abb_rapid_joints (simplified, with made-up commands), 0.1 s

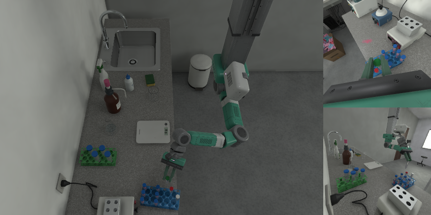R joints -8 86 68 93 -45 -84 126, 582 -370 1138, 70 -31 -64, -40 -92 0, 20. Torso joints 92. Base. Camera 974 -404 2329, -57 1 -82, 1 100 0
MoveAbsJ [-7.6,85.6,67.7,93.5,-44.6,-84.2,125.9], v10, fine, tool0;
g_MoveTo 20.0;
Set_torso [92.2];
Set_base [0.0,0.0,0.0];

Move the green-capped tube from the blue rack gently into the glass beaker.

MoveAbsJ [-8.5,85.5,66.9,102.6,-46.8,-88.1,124.0], v400, fine, tool0;
g_MoveTo 14.0;
Set_base [0.0,-0.1,0.0];
